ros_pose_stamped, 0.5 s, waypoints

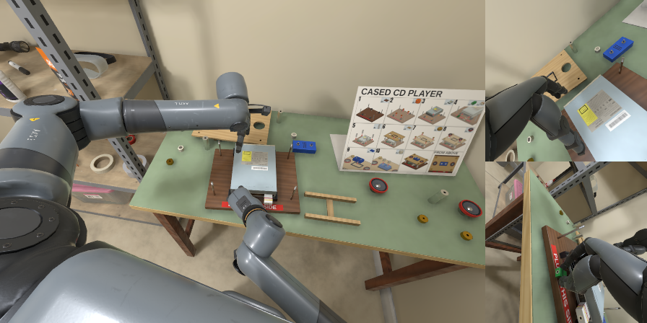R 407 124 860, 45 -3 -89, 46 86 20, 3, tips 14 34 123, 25 61 126, 6 45 64, -14 43 56. L 581 193 963, -28 -5 -96, -94 -18 28, 96, tips 16 13 122, 29 -105 124, 6 -107 125, -13 -40 67. Base. Camera 119 25 1494, 57 20 -80, 34 -94 0
right_pose: {position: {x: 0.4068, y: 0.1244, z: 0.8604}, orientation: {x: 0.257, y: 0.939, z: 0.046, w: 0.225}}
right_gripper: {position: 0.0026}
right_thumb: {thumb_x: 0.0143, thumb_y: 0.0339, thumb_z: 0.1235}
right_index: {index_x: 0.0247, index_y: 0.0609, index_z: 0.1263}
right_middle: {middle_x: 0.0056, middle_y: 0.0450, middle_z: 0.0636}
right_ring: {ring_x: -0.0135, ring_y: 0.0427, ring_z: 0.0563}
left_pose: {position: {x: 0.5808, y: 0.1933, z: 0.9626}, orientation: {x: 0.762, y: -0.632, z: -0.094, w: 0.108}}
left_gripper: {position: 0.0960}
left_thumb: {thumb_x: 0.0164, thumb_y: 0.0126, thumb_z: 0.1219}
left_index: {index_x: 0.0289, index_y: -0.1045, index_z: 0.1240}
left_middle: {middle_x: 0.0056, middle_y: -0.1069, middle_z: 0.1248}
left_ring: {ring_x: -0.0131, ring_y: -0.0402, ring_z: 0.0672}
base: {forward: 0.0000, left: 0.0000, turn_left: 0.000}

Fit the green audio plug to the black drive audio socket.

right_pose: {position: {x: 0.4078, y: 0.1243, z: 0.8698}, orientation: {x: 0.249, y: 0.942, z: 0.046, w: 0.222}}
right_gripper: {position: 0.0000}
right_thumb: {thumb_x: 0.0200, thumb_y: 0.0435, thumb_z: 0.1211}
right_index: {index_x: 0.0232, index_y: 0.0477, index_z: 0.1219}
right_middle: {middle_x: 0.0056, middle_y: 0.0450, middle_z: 0.0637}
right_ring: {ring_x: -0.0133, ring_y: 0.0428, ring_z: 0.0563}
left_pose: {position: {x: 0.5855, y: 0.1927, z: 0.9210}, orientation: {x: 0.762, y: -0.632, z: -0.094, w: 0.109}}
left_gripper: {position: 0.0959}
left_thumb: {thumb_x: 0.0166, thumb_y: 0.0124, thumb_z: 0.1219}
left_index: {index_x: 0.0287, index_y: -0.1060, index_z: 0.1238}
left_middle: {middle_x: 0.0056, middle_y: -0.1075, middle_z: 0.1247}
left_ring: {ring_x: -0.0130, ring_y: -0.0402, ring_z: 0.0671}
